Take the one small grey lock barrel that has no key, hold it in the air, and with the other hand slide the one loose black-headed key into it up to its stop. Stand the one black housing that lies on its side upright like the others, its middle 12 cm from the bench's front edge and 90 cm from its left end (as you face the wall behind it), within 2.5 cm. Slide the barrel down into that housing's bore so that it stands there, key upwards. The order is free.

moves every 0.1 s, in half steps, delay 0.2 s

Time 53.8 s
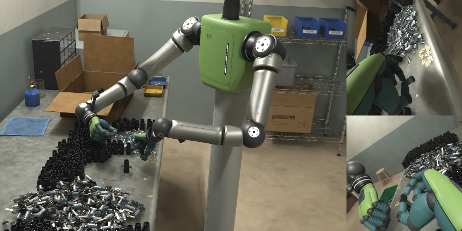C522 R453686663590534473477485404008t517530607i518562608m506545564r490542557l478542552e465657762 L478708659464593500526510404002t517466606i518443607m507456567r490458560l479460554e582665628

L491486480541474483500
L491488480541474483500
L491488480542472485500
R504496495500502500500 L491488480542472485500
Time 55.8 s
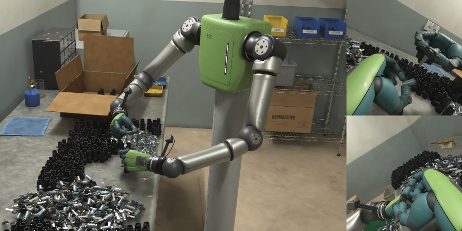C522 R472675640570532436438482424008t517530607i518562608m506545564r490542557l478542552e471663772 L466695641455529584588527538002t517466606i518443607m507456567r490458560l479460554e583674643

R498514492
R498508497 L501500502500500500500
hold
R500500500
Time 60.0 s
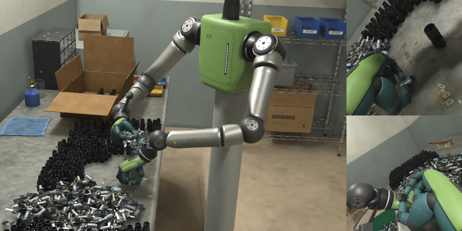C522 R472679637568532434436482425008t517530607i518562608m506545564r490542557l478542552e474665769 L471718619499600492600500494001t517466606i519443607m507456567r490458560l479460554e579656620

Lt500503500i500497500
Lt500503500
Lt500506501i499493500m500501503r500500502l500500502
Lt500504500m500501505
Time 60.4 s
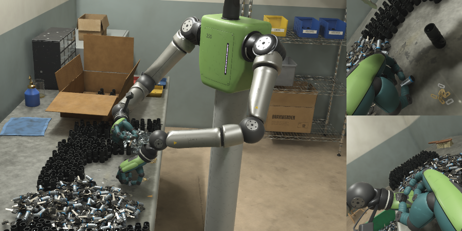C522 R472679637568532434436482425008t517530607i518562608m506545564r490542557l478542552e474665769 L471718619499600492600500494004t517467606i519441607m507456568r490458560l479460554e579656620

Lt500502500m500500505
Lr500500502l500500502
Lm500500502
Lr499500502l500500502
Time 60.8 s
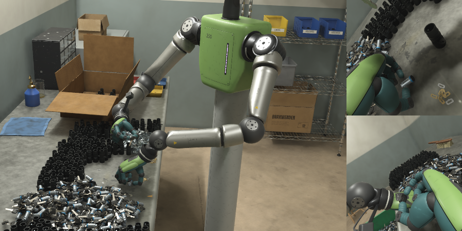C522 R472679637568532434436482425008t517530607i518562608m506545564r490542557l478542552e474665769 L471718619499600492600500494012t517472606i518434607m507457572r490458562l479460556e579656620

hold
Lr500501501
Lr500501501l501501501
L500502500
L500506504r500501501
L500508507
L500506504
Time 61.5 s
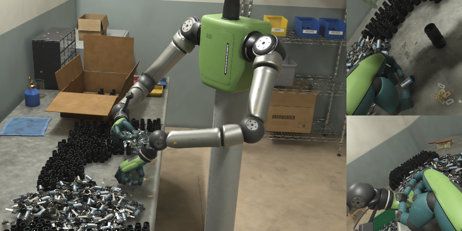C522 R472679637568532434436482425008t517530607i518562608m506545564r490542557l478542552e474665769 L471718619499600492600500494012t517472606i518434607m507457574r490459565l479461559e579656620

L501504502t500497500i500502500
Lt500495500i500504501
hold
L502504499i500504501
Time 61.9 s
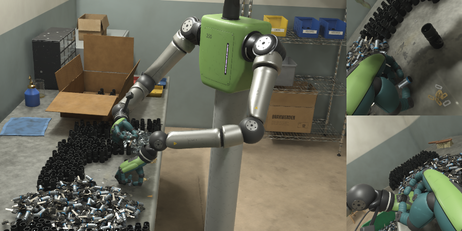C522 R472679637568532434436482425008t517530607i518562608m506545564r490542557l478542552e474665769 L471719620499600492600500494011t517472606i518434607m507457574r490460566l479461559e579657621

Li500505500
Lt500498500
Lt500498500i500505501
Li500502501
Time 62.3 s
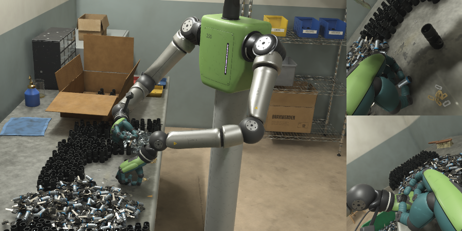C522 R472679637568532434436482425008t517530607i518562608m506545564r490542557l478542552e474665769 L471719620499600492600500494004t517467606i518440607m507457574r490460566l479461559e579657621

L502506499t500500499i500501499
Lt501497498i501503498m500500497r500500497l500500498
L502504499l501500497
Lt501496498i501504499m500500497r500500497
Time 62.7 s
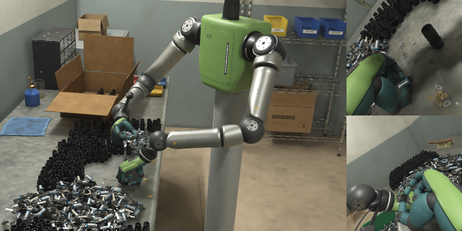C522 R472679637568532434436482425008t517530607i518562608m506545564r490542557l478542552e474665769 L471719620499600492600500494002t517467607i518442608m507457574r490460566l479461559e579657621

Lt500496498m500500497r500500497l501499497
Lm500500497r500500497
Lm500500497r500500497l500500498
Lm500500497r500499497l500500498
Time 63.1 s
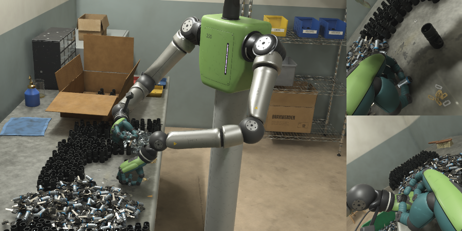C522 R472679637568532434436482425008t517530607i518562608m506545564r490542557l478542552e474665769 L471720620499600492600500494001t518466606i519443607m507457570r490460562l479461556e579657621

L501498502
L501494502i500504499m500500497r500499498l500499498
L500486500
L499480498
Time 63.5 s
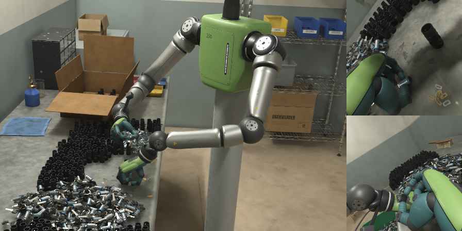C522 R472679637568532434436482425008t517530607i518562608m506545564r490542557l478542552e474665769 L471719620499600492600500494001t517465606i519443607m507456566r490460559l479460553e579657621

L499480498t501496498m500499498r500499499l500499499
L500480500504500500500
L498476501517498502500
L498476501531496505500r499499499l500499499
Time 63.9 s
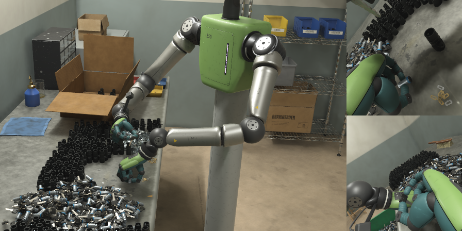C522 R472679637568532434436482425008t517530607i518562608m506545564r490542557l478542552e474665769 L471716620499600492600500494001t517466606i519443607m507456564r490459557l478459552e579656620

R499500498499500498500 L498482501539494508500
R499498498500500496500 L498486501545492506500
R498498497500498493500 L497486502548492507500
R496496498500498488500 L496486505546492508500
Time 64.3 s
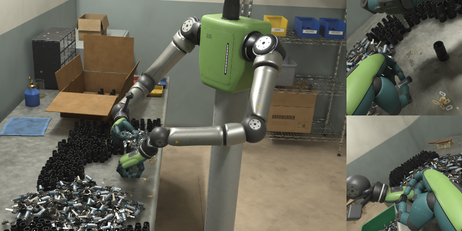C522 R472679637568531434436482425008t517530607i518562608m506545564r490542557l478542552e474666769 L471711621496599512600504497001t518466606i519443607m507455563r490458556l478458551e580655618

R497496495499498487500 L497488506546490508500
R495496496499498487500 L499488510548492507500
R495496496501498486500 L497488511549492509500
R497496495501498486500 L498486513546492508500
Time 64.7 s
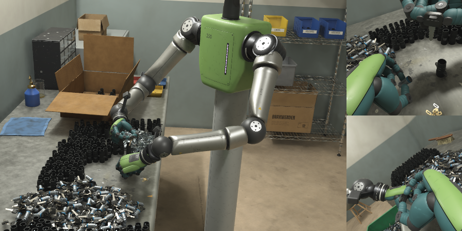C522 R472678636571526435435487425008t517530607i518562608m506545564r490542557l478542552e475666767 L470708623489589545599509506001t518466606i519443607m507455563r490458556l478458551e580657620

R497496495499498487500 L498486517548492507500
R497498495499498487500 L497484515548492507500
R498498497499500491500 L498486520548492507500
R499498498500500496500 L497486523546492508500
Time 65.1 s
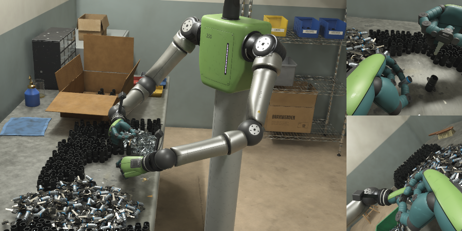C522 R471676635575518436436494424008t517530607i518562608m506545564r490542557l478542552e476667765 L469704627481566572598511516001t518466606i519443607m507455563r490458556l478458551e578661625

L498484524546492508500
L497482527545492506500
L498482529545492506500
L497480527543492507500
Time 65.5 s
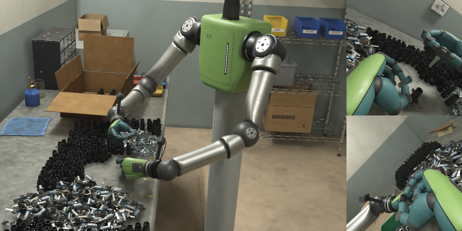C522 R471676635576514436436497423008t517530607i518562608m506545564r490542557l478542552e476667764 L468699633473535589596509526001t518466606i519443607m507455563r490458556l478458551e577666632

L499484522535494505500
L499488514523496503500
L500494507511498503500
Le503500498
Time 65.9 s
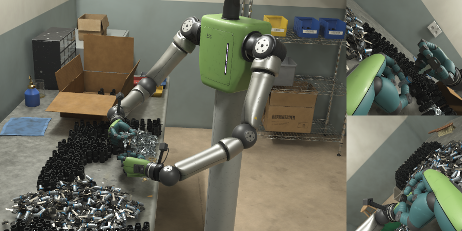C522 R471676635576514436436497423008t517530607i518562608m506545564r490542557l478542552e476667764 L467694638467505594594504533001t518466606i519443607m507455563r490458556l478458551e577671639

L500500500
hold
hold
hold
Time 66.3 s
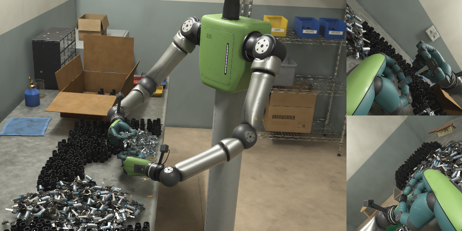C522 R471676635576514436436497423008t517530607i518562608m506545564r490542557l478542552e476667764 L467693639466500594594503534001t518466606i519443607m507455563r490458556l478458551e577671640

R500506500502498496500
R499510498506498494500
R499512498504498495500
R498510501502500496500 Lt500496499i501505497r500499500
R498508501
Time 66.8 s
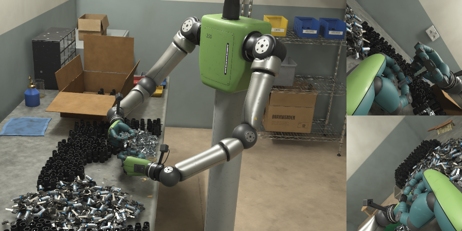C522 R471677635576514437436500423008t517530607i518562608m506545564r490542557l478542552e476667764 L467693639466501594594503534001t518466606i519443607m507455563r490458556l478458551e577671640

hold
hold
hold
R502500499498496501500
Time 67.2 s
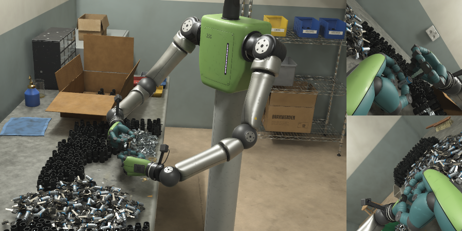C522 R470679635577513437436502423008t517530607i518562608m506545564r490542557l478542552e476667763 L467693639466501594594503534001t517466607i519444607m507455563r490457556l478458551e577671640

R503500501497494502500
R501502502498492504500
R502506503498492504500t500502499i501495497
R501506502497494502500
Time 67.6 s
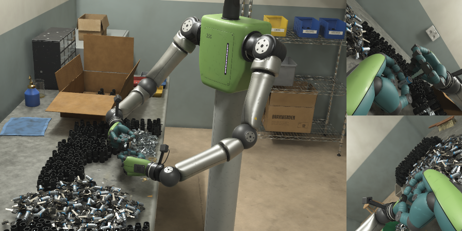C522 R471679635578513439439500421008t517530607i518562608m506545564r490542557l478542552e477667762 L467693639466501594594503534001t517466607i519444607m507455563r490457556l478458551e577671640

R500508500
R498508501
R500508500
R500506500
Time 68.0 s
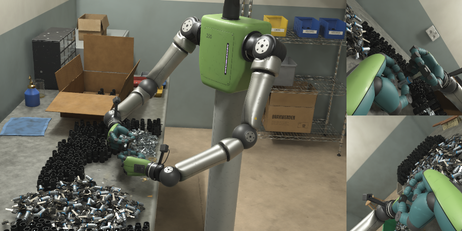C522 R471680635580513442442498419008t518530608i518561607m506545564r490542557l478542552e478668761 L467693639466501594594503534001t517466607i519444607m507455563r490457556l478458551e577671640

Rt499502498i501497498m500500501r500500501
R498502501t499501498i500497499m500499502l501499501
Rm500499503r500499502l501499502 Li501504499
hold
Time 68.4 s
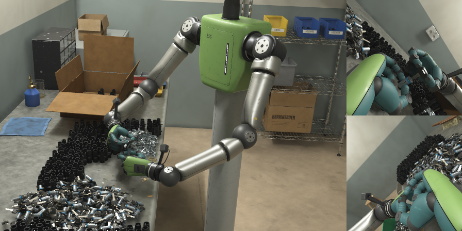C522 R471681635580513442442498419008t517530607i518561607m506545565r490542558l478542552e478668760 L467693639466501594594503534001t517466607i519444607m507455563r490457556l478458551e577671640

hold
R500494500498502501500 L500498500501502497500
R501488502494504501500 L500496500500504493500
R504484502488508500500 L503494501501506490500
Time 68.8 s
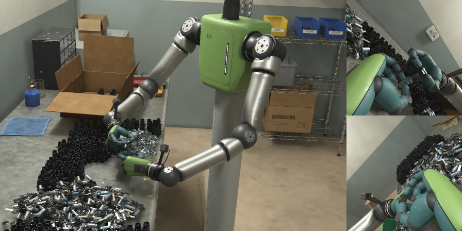C522 R471681635580513442442498419008t517530607i518561608m506544567r490541560l479541554e478668760 L467693639466501594594503534001t517466607i519444607m507455563r490457556l478458551e577671640

R505482501486510499500 L503492501500508488500
R504484500484512500500 L501492502500510488500
R506484499485512502500 L500490500501510486500
R508488498485512502500 L502490499501512486500
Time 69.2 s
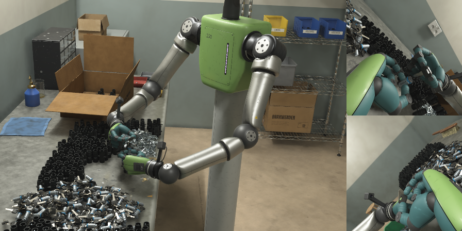C522 R471678636576508436437491423008t517530607i518561608m506544567r490541560l479541554e482671762 L468691640471503596596496529001t517466607i519444607m507455563r490457556l478458551e578670637

R509492495485512502500 L502490499501512486500
R507496496485512502500 L502494499501510486500
R506496499487512501500 L502492499500508488500
R503498498491508501500e524510498 L503494501500506493500
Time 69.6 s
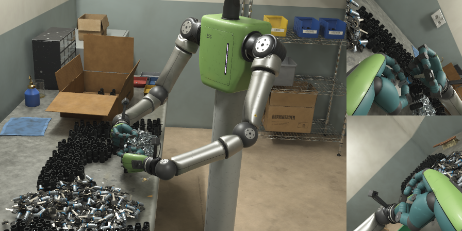C522 R472675635570502429430481431008t517530607i518561608m506544567r490541560l479541554e491676761 L468690640480504598597485521001t517466607i519444607m507455563r490457556l478458551e576667633

R503498498496506500500 L501494502500504496500
hold
L500500500
hold
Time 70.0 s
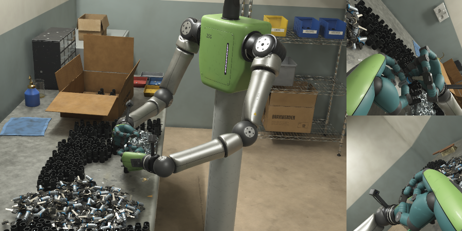C522 R473674634566498425426477437008t517530607i518561608m506544567r490541560l479541554e497678760 L469688640484505599596480517001t517466607i519444607m507455563r490457556l478458551e575664630

hold
R500504500
R500506500
R501506502
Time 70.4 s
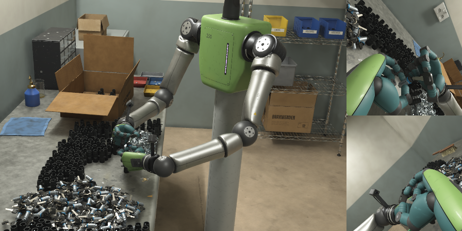C522 R473674634566498425426477437008t517530607i518561608m506544567r490541560l479541554e497679760 L469688640484505599596479517001t517466607i519444607m507455563r490457556l478458551e575664630

hold
R500502500
Lt501495498
hold
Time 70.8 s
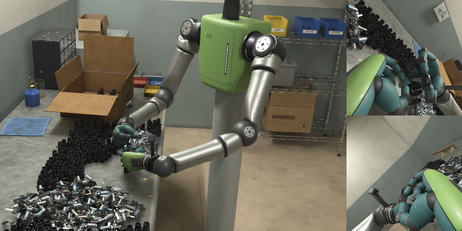C522 R473676634566498425426477437008t517530607i518561608m506544567r490541560l479541554e498679760 L469688640484505599596480517001t517466607i519444607m507455563r490457556l478458551e575664630

hold
hold
R499500503
hold
R498502501
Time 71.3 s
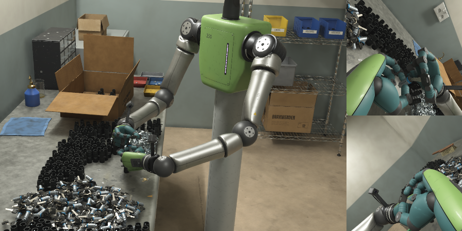C522 R473676634566498425426477437008t517530607i518561608m506544567r490541560l479541554e498679760 L469688640484505599596480517001t518466607i519444607m507455563r490457556l478458551e575664630

hold
R500502500
hold
hold
R498500501501496497500
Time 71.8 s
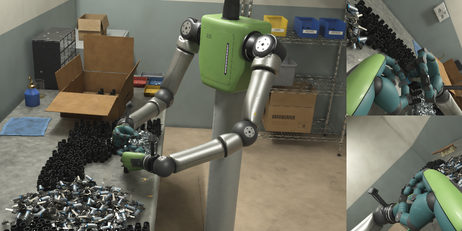C522 R473676635566498425426477437008t517530607i518561608m506544567r490541560l479541554e498679760 L469688640484505599596480517001t518466607i519444607m507455563r490457556l478458551e575664630

R497500502502494496500
R495500503502494496500t501501499m500500501r500500501
R497500502501492495500
R495500503505492493500
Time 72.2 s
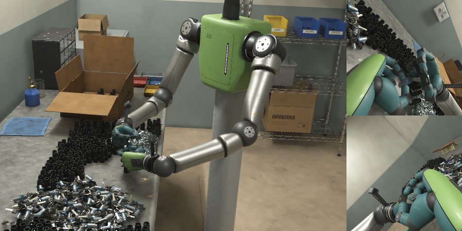C522 R473676635568497426428479434008t517530607i518561608m506544567r490541560l479541554e496678760 L469689640484505599596480517001t518466607i519444607m507455563r490457556l478458551e575664630

R493500504507494492500
R497500502504496495500
hold
R500500500
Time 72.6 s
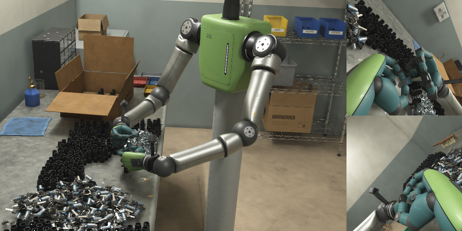C522 R472676636571496430430485430008t518530607i518561608m506544568r490541560l479541554e493677761 L469688640484505599596480517001t518466607i519444607m507455563r490457556l478458551e575664630

hold
hold
R498500501500500496500
R494500501501500490500
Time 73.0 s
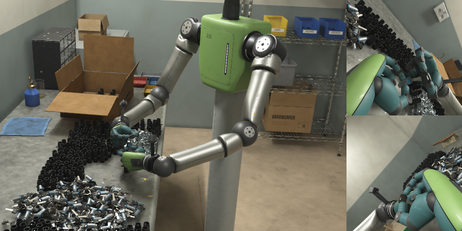C522 R472676636571496430430485430008t518530607i518561608m506544568r490541560l479541554e492676761 L469689640484505599596480517001t518466607i519444607m507455563r490457556l478458551e575664630

R494502501503498489500
R494502501502498492500
R495502503502498492500
R493504504503500489500
